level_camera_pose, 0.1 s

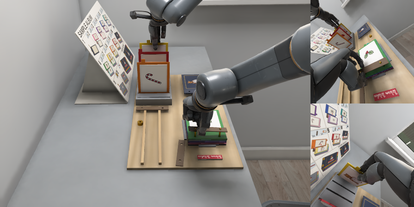R -6 432 1124, 0 100 6, 0 -6 100, 1, tips 16 38 125, 24 55 126, 6 56 125, -13 40 67. L 113 522 702, -6 100 0, 19 1 -98, 6, tips 17 -30 108, 25 -60 110, 6 -45 64, -14 -43 56. Base. Camera 582, -1 53 85, 100 1 0
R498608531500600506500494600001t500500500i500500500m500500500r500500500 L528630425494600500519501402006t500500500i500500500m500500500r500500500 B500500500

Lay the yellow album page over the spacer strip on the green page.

R498608531500600506500494600000t503521491i499488495m500491495r500500497 L529631425494600500519501402000t502488494i499511494
